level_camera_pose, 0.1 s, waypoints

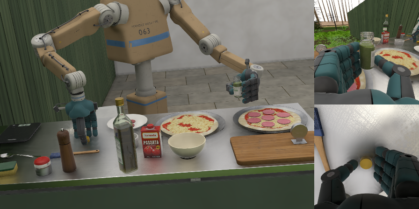R -400 714 1644, 0 100 0, -6 0 100, 48, tips 0 -39 180, 43 35 183, 14 35 183, -14 35 183, -43 35 183. L 332 614 1778, -49 5 -87, -87 1 49, 35, tips 0 33 179, 43 -28 183, 14 -28 183, -14 -28 183, -43 -28 183. Camera 741, -3 34 94, 100 10 0
R400679661500600500494500600048t500500500i500500500m500500500r500500500l500500500 L583654695451505413413501549035t500500500i500500500m500500500r500500500l500500500

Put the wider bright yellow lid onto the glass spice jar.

R400678661500600501495499600038t500505500i500495500m500495500r500495500l500495500 L583653695451505413413502549021t500475492i500512496m500514496r500514496l500512496
